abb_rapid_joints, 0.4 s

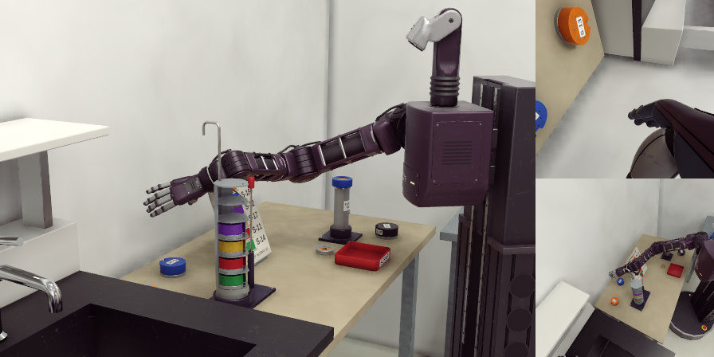R joints 61 28 -60 85 9 -71 -1, 674 -167 176, 44 -66 -61, 83 56 0, 81, tips 8 -17 100, 19 98 100, 4 101 103, -12 107 95, -32 103 72. Torso joints 648. Base. Camera 631 1531 678, -11 -96 -24, -99 12 0
MoveAbsJ [61.3,27.9,-60.1,85.3,9.5,-71.3,-1.4], vmax, fine, tool0;
g_MoveTo 80.6;
Set_thumb [8.4,-17.0,100.2];
Set_index [18.6,98.3,100.1];
Set_middle [3.7,101.1,103.0];
Set_ring [-12.2,106.8,94.6];
Set_little [-31.9,103.4,71.6];
Set_torso [647.5];
Set_base [0.0,0.0,0.0];

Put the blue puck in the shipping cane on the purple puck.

MoveAbsJ [55.5,20.8,-62.6,71.7,-0.6,-68.9,11.5], vmax, fine, tool0;
Set_thumb [8.4,-17.1,100.1];
Set_index [18.5,98.3,100.2];
Set_middle [3.8,100.7,102.3];
Set_ring [-12.2,106.9,94.5];
